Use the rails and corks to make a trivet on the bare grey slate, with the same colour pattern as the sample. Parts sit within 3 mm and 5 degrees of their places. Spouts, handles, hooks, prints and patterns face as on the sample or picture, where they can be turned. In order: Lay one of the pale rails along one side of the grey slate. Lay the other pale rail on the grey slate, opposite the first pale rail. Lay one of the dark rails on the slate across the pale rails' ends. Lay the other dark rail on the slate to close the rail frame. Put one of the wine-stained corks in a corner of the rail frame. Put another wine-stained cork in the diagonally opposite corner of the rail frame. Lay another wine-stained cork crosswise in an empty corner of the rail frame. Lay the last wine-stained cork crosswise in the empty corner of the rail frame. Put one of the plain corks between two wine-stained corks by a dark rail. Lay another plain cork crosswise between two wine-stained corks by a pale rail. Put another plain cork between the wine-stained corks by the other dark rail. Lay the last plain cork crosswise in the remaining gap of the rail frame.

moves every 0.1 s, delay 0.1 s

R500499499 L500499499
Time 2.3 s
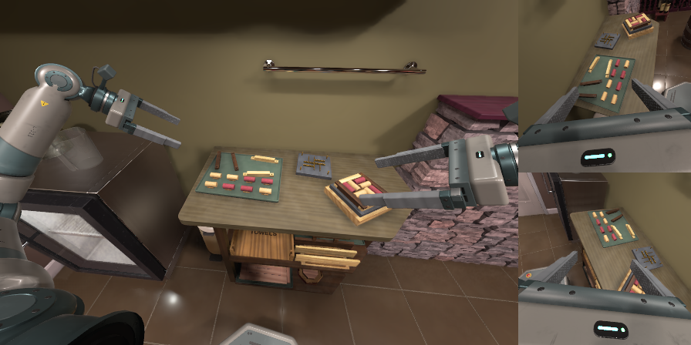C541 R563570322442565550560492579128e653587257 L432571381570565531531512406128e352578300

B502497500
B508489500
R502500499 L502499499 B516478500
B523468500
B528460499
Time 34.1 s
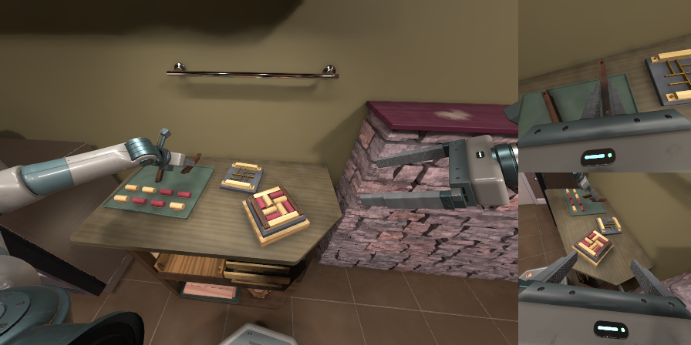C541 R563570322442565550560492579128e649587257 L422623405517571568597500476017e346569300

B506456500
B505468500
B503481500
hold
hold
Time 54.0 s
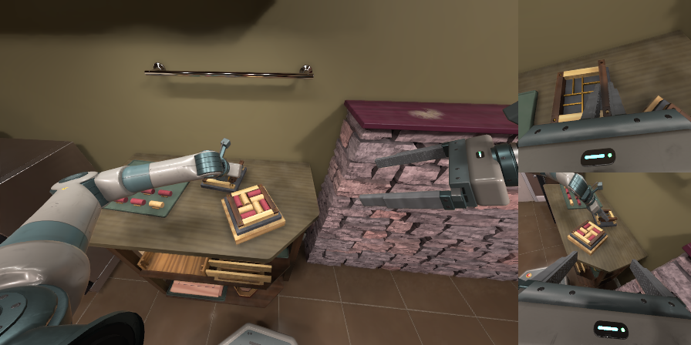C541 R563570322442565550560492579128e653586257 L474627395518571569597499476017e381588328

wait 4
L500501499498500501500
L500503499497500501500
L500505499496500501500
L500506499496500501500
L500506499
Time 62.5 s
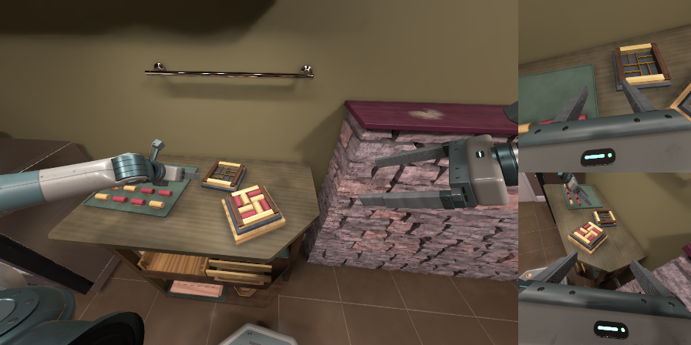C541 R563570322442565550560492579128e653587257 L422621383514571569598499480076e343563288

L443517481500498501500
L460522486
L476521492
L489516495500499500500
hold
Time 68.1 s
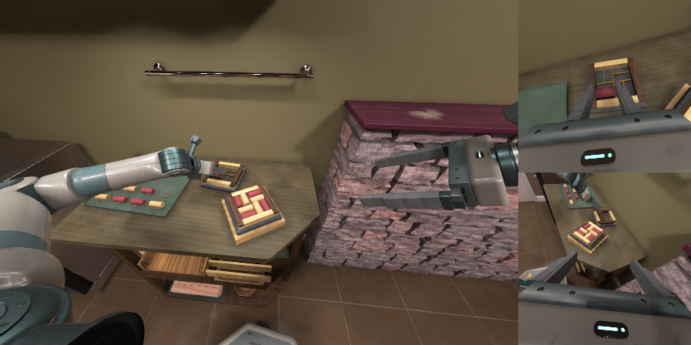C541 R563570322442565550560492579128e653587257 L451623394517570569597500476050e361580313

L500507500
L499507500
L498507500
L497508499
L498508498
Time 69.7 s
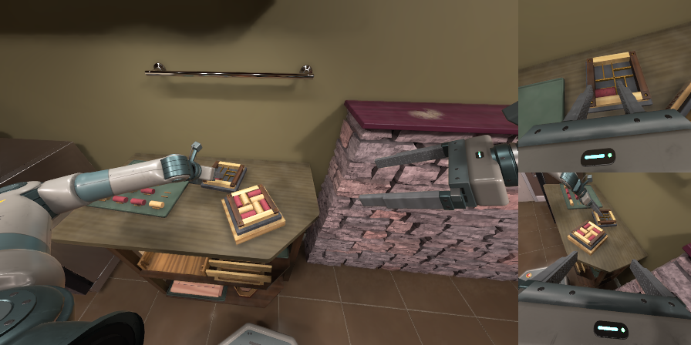C541 R563570322442565550560492579128e653587257 L450630394517571569597500475058e361582312

L499494499
L496486498
L484478496500499500500
L465475491500498500500
L446479487500498500504
L433487485500498500500
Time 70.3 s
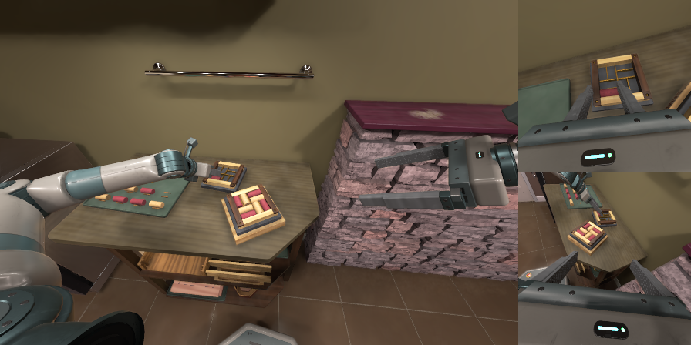C541 R563570322442565550560492579128e653587257 L446625393517571569597500476058e358578309

L428493483500498500500
L426497483500498500500
L425498483500498500500
L425498483500498500500
L425499482500497500500
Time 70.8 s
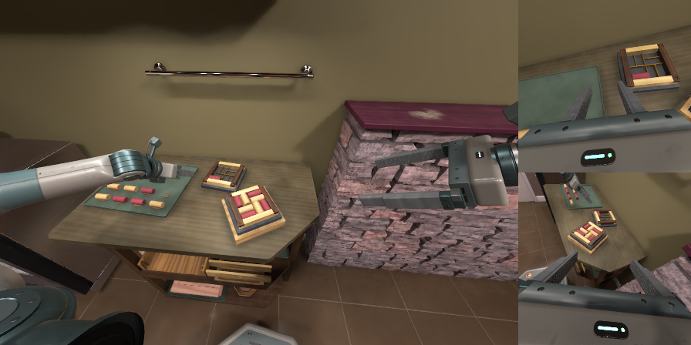C541 R563570322442565550560492579128e653587257 L418622387515571569598500479062e343562287

L425500482e486460448
L429505483500497500500
L435512486
L450519488
L467522492500499501500
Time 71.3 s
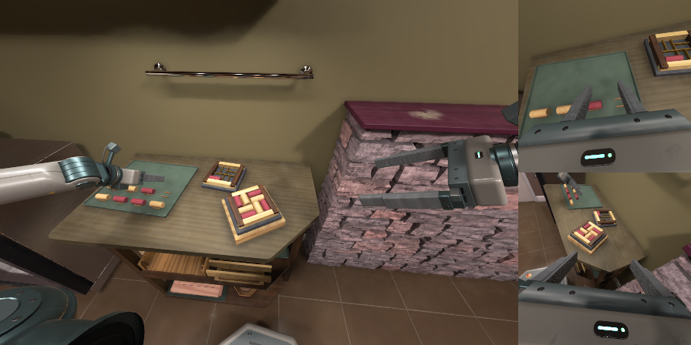C541 R563570322442565550560492579128e653587257 L389623381513570570598499482062e337547267

L483518495
hold
hold
hold
hold
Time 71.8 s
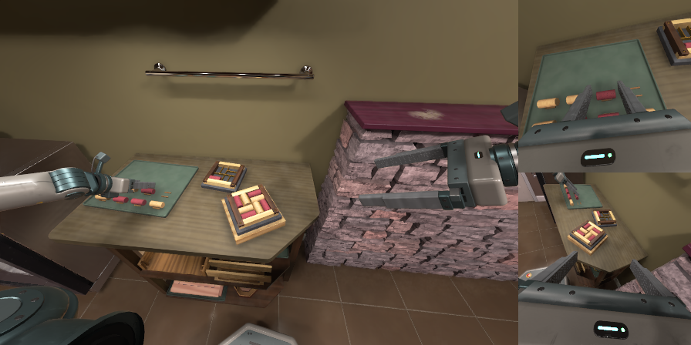C541 R564570322442565550560492579128e653587257 L380630379512571570599500483062e337545264

L500504498
L499508498500499500500
L499511498
L500510498
L500507499
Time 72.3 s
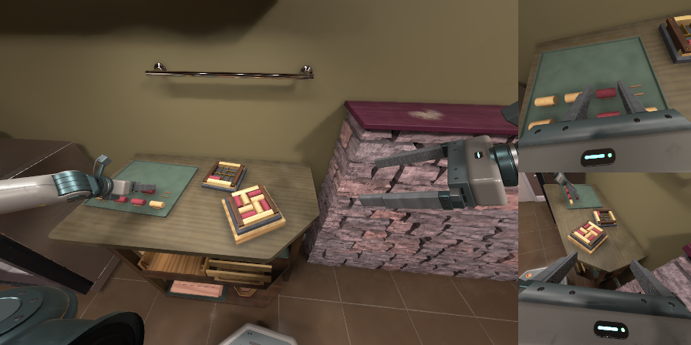C541 R564570322442565550560492579128e653587257 L380633379511571570599500484062e337546265

hold
hold
hold
hold
L501498499500500500481
hold
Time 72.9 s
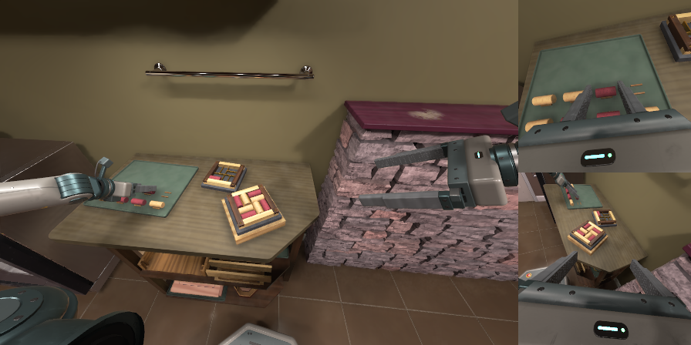C541 R564570322442565550560492579128e653587257 L380634379511571570599500484062e337547266

hold
hold
L500499499
L500499499500500500490
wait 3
L500490499
L501480499
L507465501
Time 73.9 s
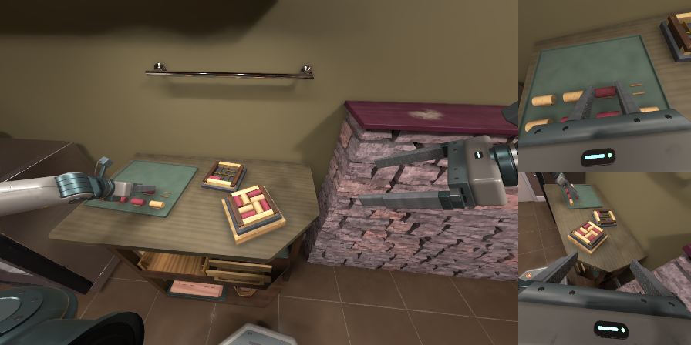C541 R564570322442565550560492579128e653587257 L380634379511571570599500484050e337546265

L516456504500501500500
L533460510
L548470516500502500500
L561484521
L565492524500502500500
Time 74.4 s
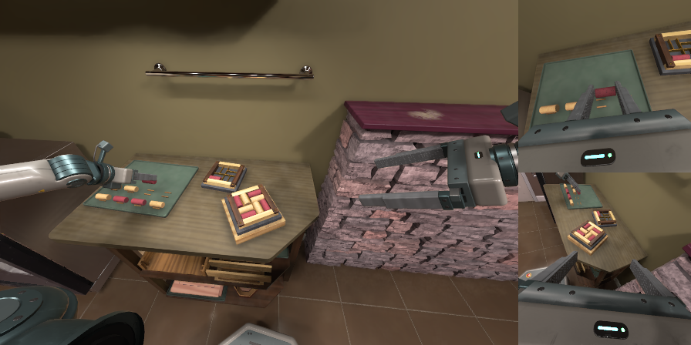C541 R564570322442565550560492579128e653587258 L388620382512571569599500483050e337546267

L567496524
L568497524501502500500
L568497523501502500500
L568498523501502500500
L568498524
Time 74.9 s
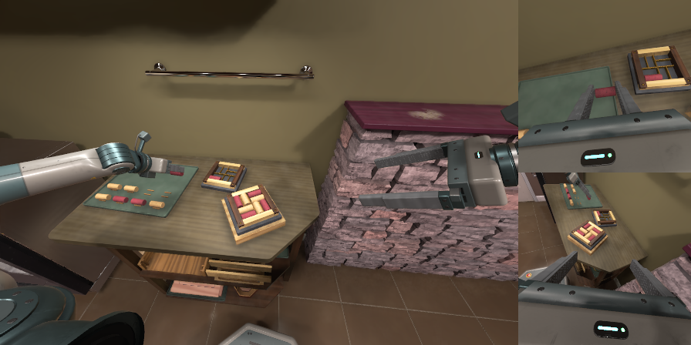C541 R563570322442565550560492579128e653587257 L415619392514571569598500480050e343562288

L568499524501502500500
L569498524
L568498523501502500500e549529557
L568499523
L567500523500502500500
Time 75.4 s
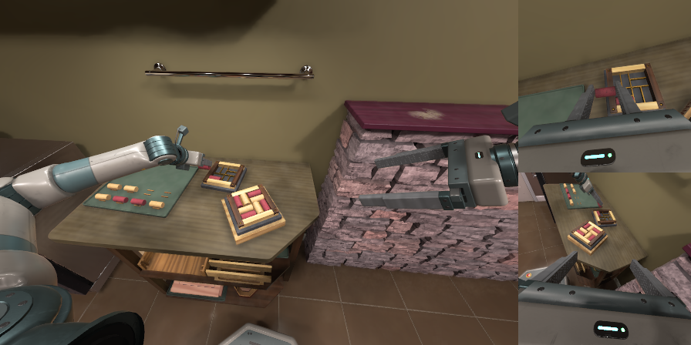C541 R563570322442565550560492579128e653587257 L442619401515571569598500478050e359577311

L562504521
L554508518
L539511513
L525512507501501499500
L512509503
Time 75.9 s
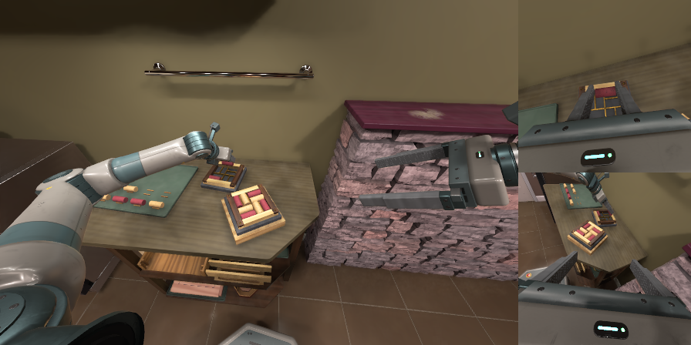C541 R563570322442565550560492579128e653586257 L465621410516571568597500476050e378585328

L505505500
hold
L501500499500500500500
hold
hold
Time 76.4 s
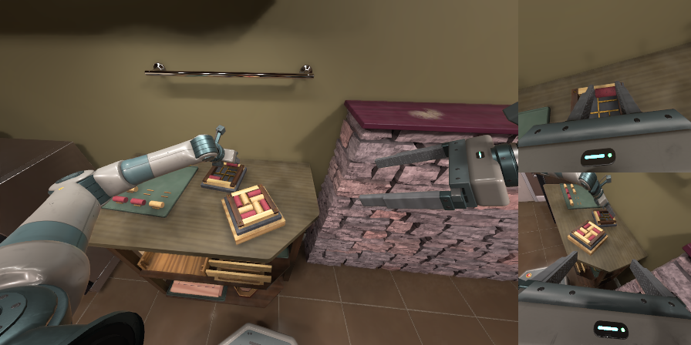C541 R563570322442565550560492579128e653587257 L468623411517570569597500476050e380587329

L499501499
L499503498
L499505498
L500507498
L501508498
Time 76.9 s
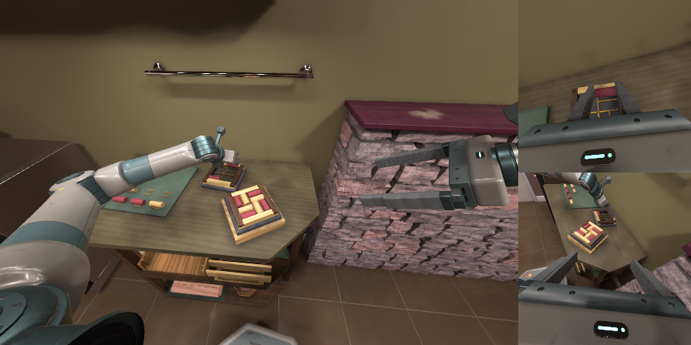C541 R563570322442565550560492579128e653587257 L468624411517571569597500476050e380588328

L502508498
L502507499
L501507499
L501506500
L500506500
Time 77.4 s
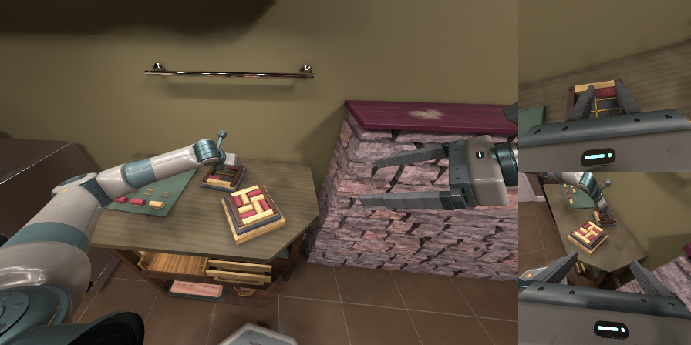C541 R563570322442565550560492579128e653587257 L469628410517571569597500476050e381590328

Le501499501
hold
hold
hold
hold
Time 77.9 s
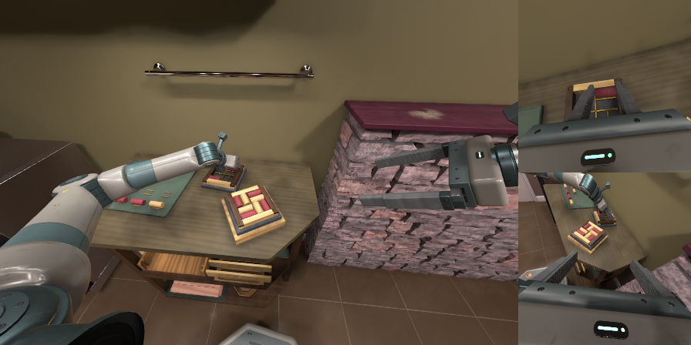C541 R563570322442565550560492579128e653587257 L469630411517571569597500476050e381590328

hold
hold
L499499498
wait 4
L500499499500500500510
L500499499500500500508
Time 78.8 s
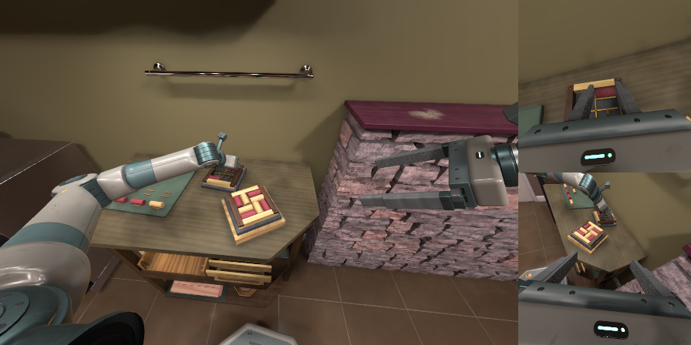C541 R563570322442565550560492579128e653587257 L469630410517571569597500476050e381590328

hold
hold
L498494499
L496486498500499500500
L484478494
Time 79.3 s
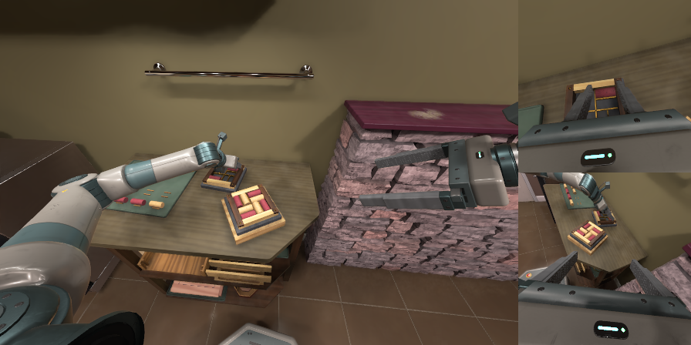C541 R563570322442565550560492579128e653587257 L469629410517571569597500476058e381590328

L467475487499499500500
L449479480499499500504
L437487475498499500500
L432494472
L430497472498498500500
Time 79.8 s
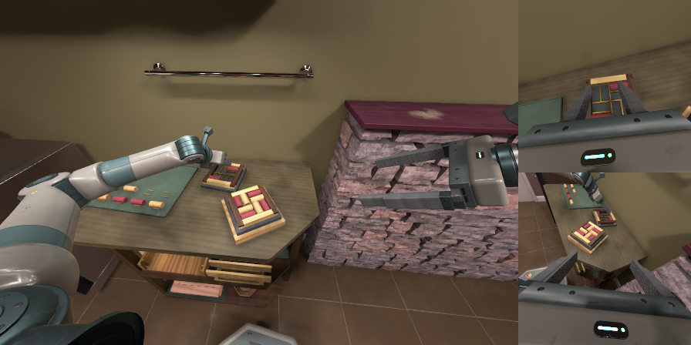C541 R563570322442564550560492579128e653587257 L455622405516571568597500477062e369583321

L430499471
L430498471498498501500
L429499471
L429499471498499501500
L429499471
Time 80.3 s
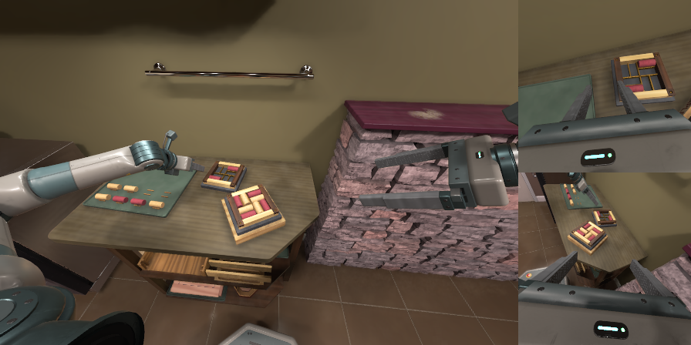C541 R563570322442565550560492579128e653587257 L427622394514573567598500479062e349571298

L430498471498498500500
L430498471
L429498471498498501500e485456446
L429499471
L429499471499498501500
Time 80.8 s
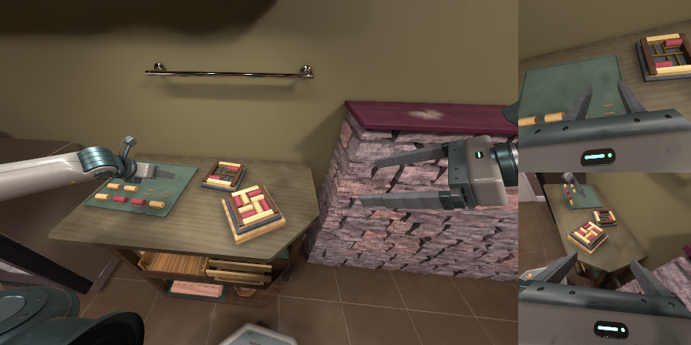C541 R563570322442565550560492579128e653587257 L399622384513575565598500481062e338551275

L429500471499498500500
L429500471498498500500
L433505473
L440512476499499501500
L453518481499499501500
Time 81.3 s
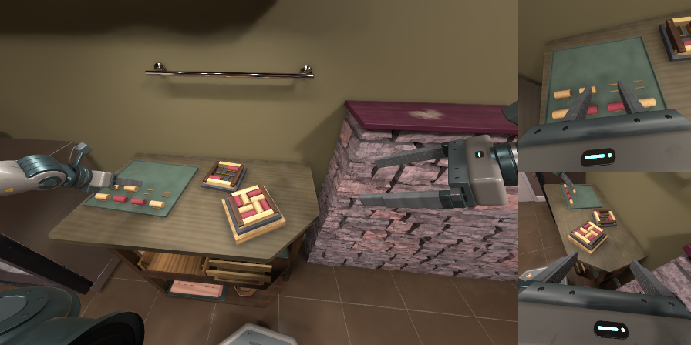C541 R564570322442565550560492579128e653587258 L370622373511576564599499483062e337535257

L470521488
L484518493
hold
hold
hold
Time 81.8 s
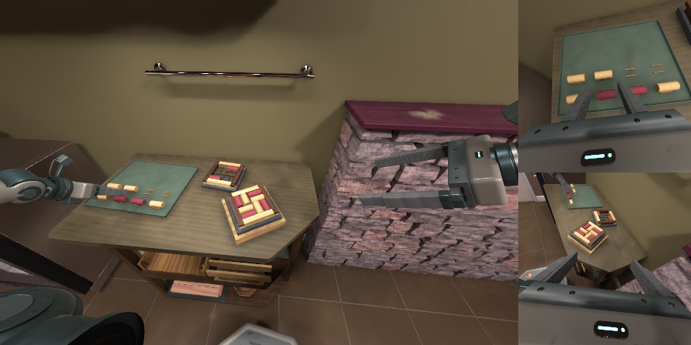C541 R564570322442565550560492579128e653587258 L358630368511577563599500484062e338532254

hold
hold
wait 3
L502498499
hold
hold
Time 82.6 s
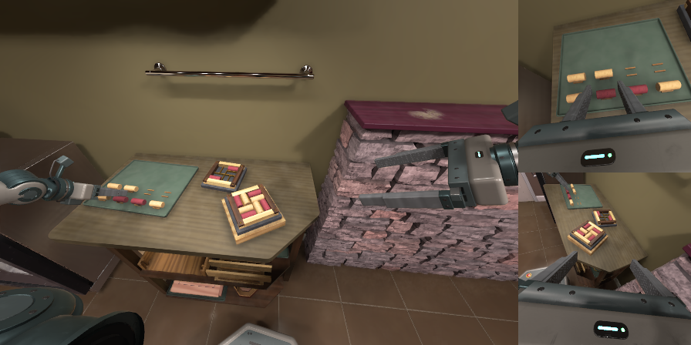C541 R564570322442565550560492579128e653587258 L358630368510577563599500484062e338532255

hold
L500503499
L500508499
L500511499
L501510499
L501507499
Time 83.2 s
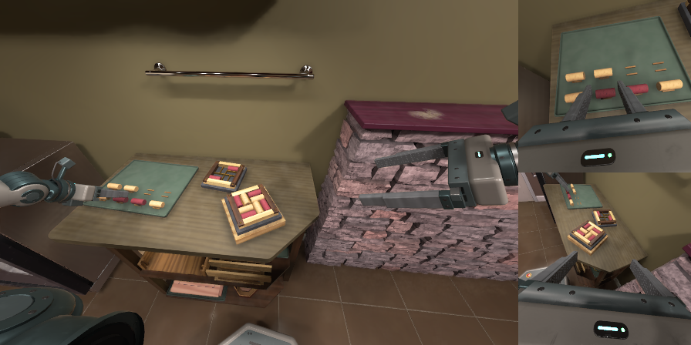C541 R564570322442565550560492579128e653587258 L358632368510577563599500484062e337533255

hold
L500500499
hold
L500499499500501500481
hold
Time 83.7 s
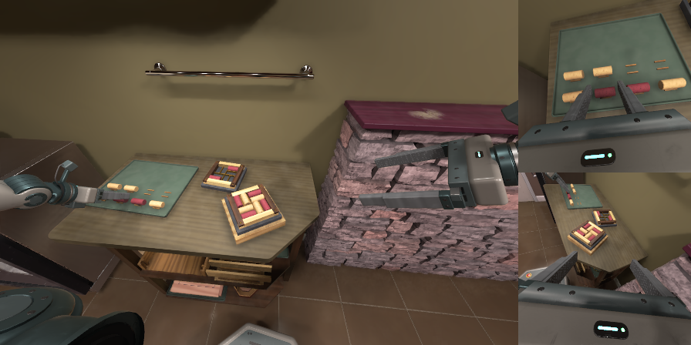C541 R564570322442565550560492579128e653587258 L358634368510577563599500484062e337534256

hold
hold
hold
L500498499500500500490
hold
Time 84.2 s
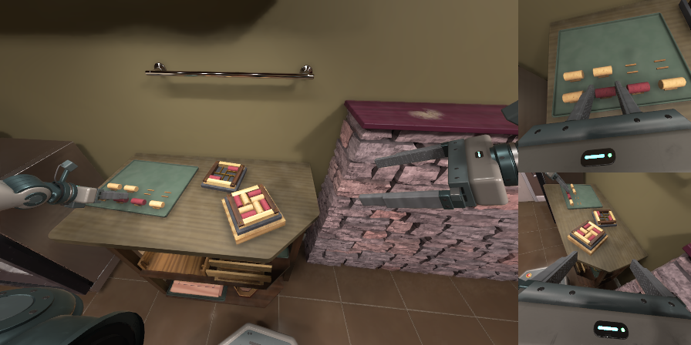C541 R564570322442565550560492579128e653587258 L358634368511577563599500483050e337534256

hold
L501499499
hold
hold
hold
L501490499
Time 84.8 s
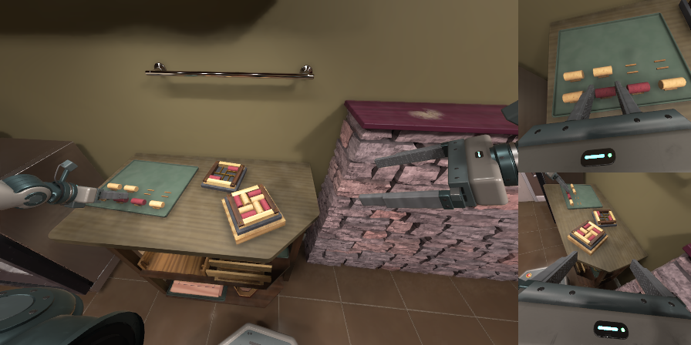C541 R564570322442565550560492579128e653587258 L358634368511577563599500483050e337534256

L502479499
L507464500500505500500e502487490
L517455502501511499500
L534460507501517498500
L548471511502522498500
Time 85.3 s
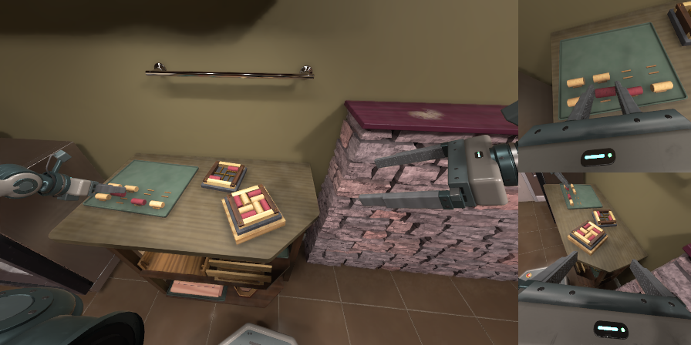C541 R564570322442565550560492579128e653587258 L360624368515577562597500477050e338531254

L559483514502525498500
L563492514502526498500
L564496514502526497500
L564497513502525497500
L564497513502525497500
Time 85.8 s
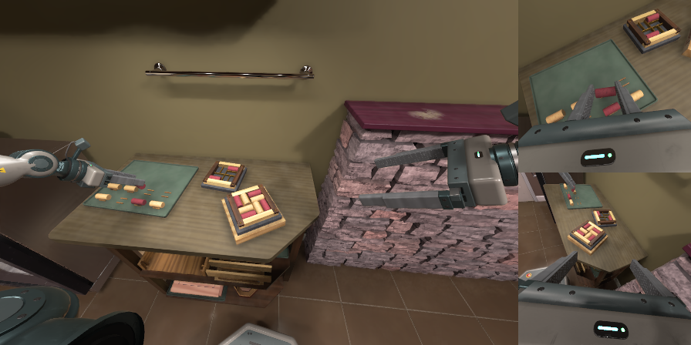C541 R564570322442565550560492579128e653587257 L384619374537575555584498446050e337538258

L564498513501525498500
L564498512501526498500
L563498512502526498500
L562498512502525498500
L563498512502525497500
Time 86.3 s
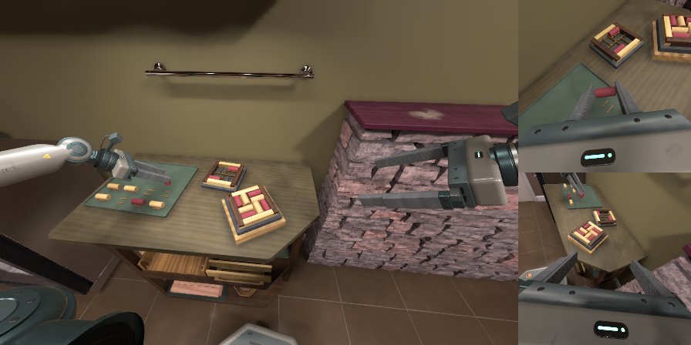C541 R564570322442565550560492579128e653587257 L409618379556573539560497420050e338551274

L562499511502525498500
L562498511502525498500
L561498511502525498500
L561498511501525498500
L561499511501525498500e539529559
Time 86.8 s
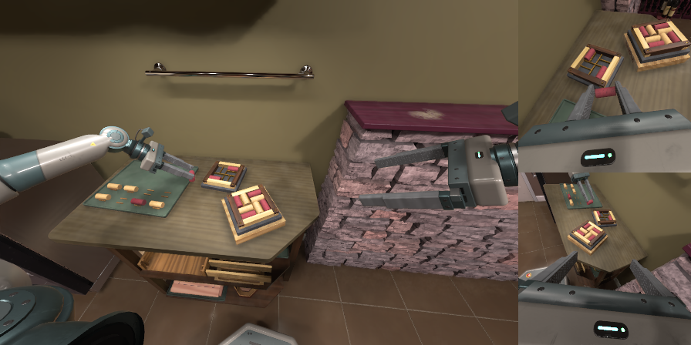C541 R563570322442565550560492579128e653587257 L433618384569570519529497404050e346566294

L561498511502525498500
L560499511502525498500
L559500510502525498500
L555503510502523498500
L549507508501520499500
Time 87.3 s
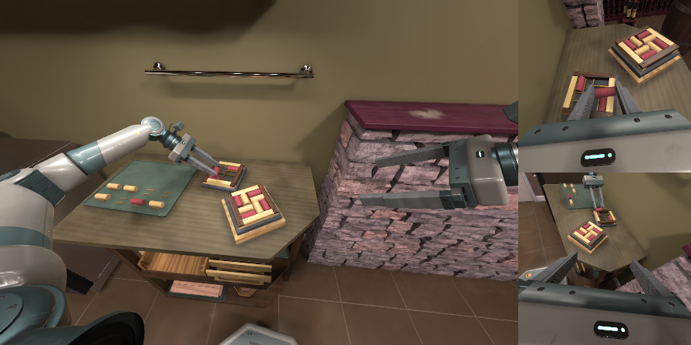C541 R563570322442565550560492579128e653586257 L457618389573568495494499400050e363576316

L537510506501515499500
L525512503501510500500
L513509501
hold
hold
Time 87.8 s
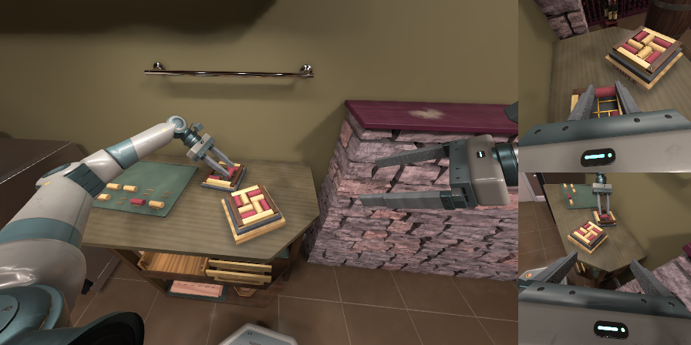C541 R563570322442565550560492579128e653586257 L469622391572567482477500403050e378581329

L500500499
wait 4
L499499499
hold
hold
L499499499500501499500
hold
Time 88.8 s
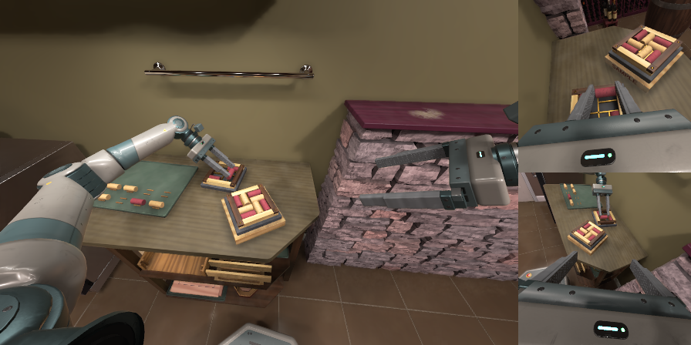C541 R563570322442565550560492579128e653586257 L469623391572567482476500403050e378581329

hold
L500499499500500500500
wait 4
L500501499
L500503499
L500506499
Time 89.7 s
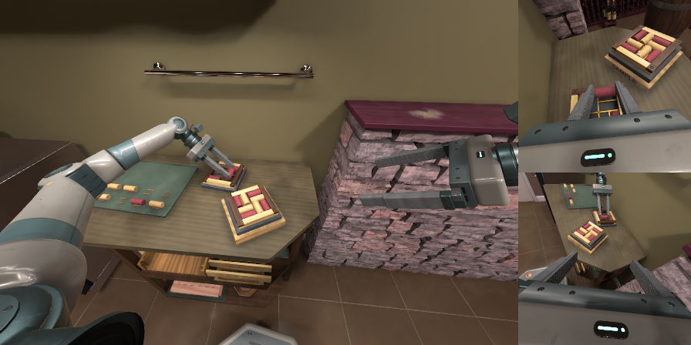C541 R563570322442565550560492579128e653586257 L469623391572567482476500403050e378582329

L500507499
L500508498
L500507497
L500507496
L500507497
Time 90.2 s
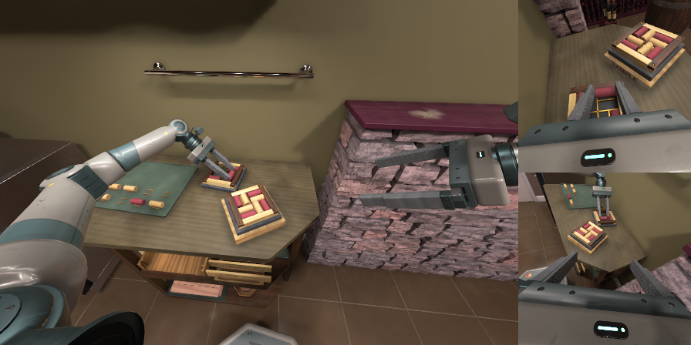C541 R563570322442565550560492579128e653586257 L469626391572567482476500403050e379583329

L500507498
L500507499
hold
hold
hold
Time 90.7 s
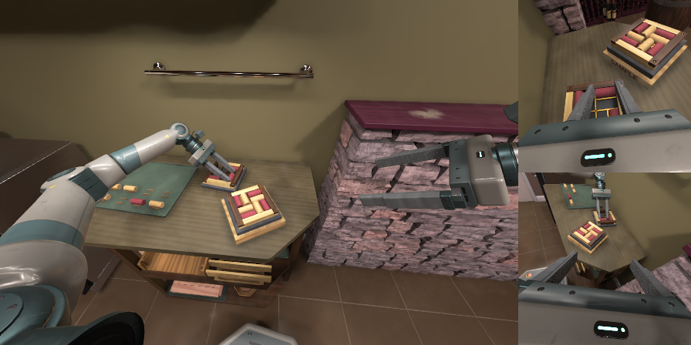C541 R563570322442565550560492579128e653586257 L469629390572567482476500403050e379584328

hold
L500499499500500500510
L500499499500500500508
hold
hold
L500497499500499500500
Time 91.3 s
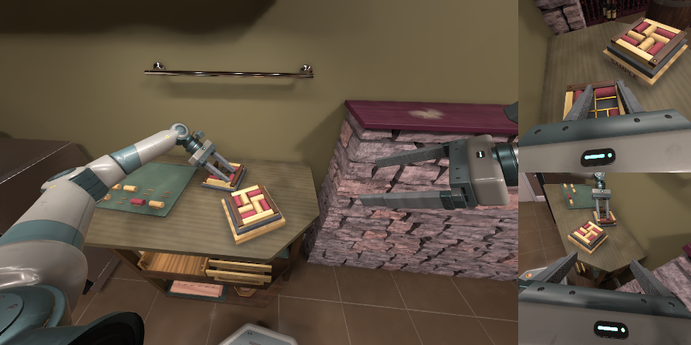C541 R563570322442565550560492579128e653586257 L469629391572567482476500403058e379584328

L498491499500497500500
L494483498500493500500
L483478495500487501500
L472477491499482501504
L460482488499478502500
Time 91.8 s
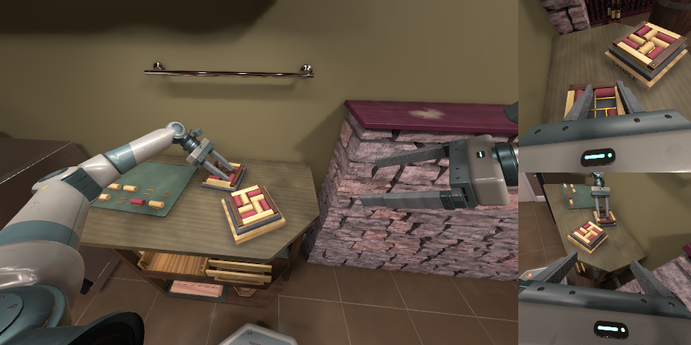C541 R563570322442565550560492579128e653586257 L467625390573567487482500402058e375582326

L454488486498476502500
L451494485498475502500
L450497485498474501500
L449499484499474502500
L449499484499474502500
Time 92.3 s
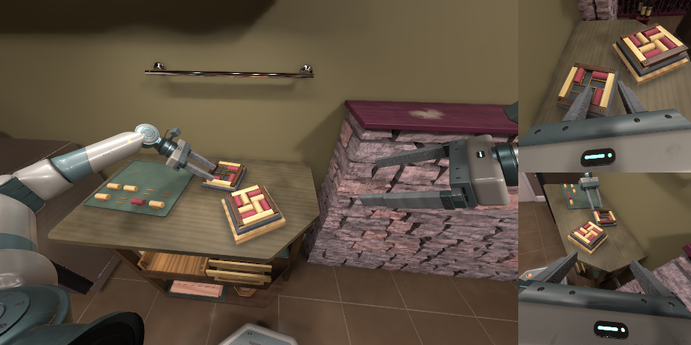C541 R563570322442565550560492579128e653586257 L450621386572569509515498401062e356574307

L449498484499475502500
L448499484498475502500
L448499484498475502500
L447499483499474502500
L447499483499474502500
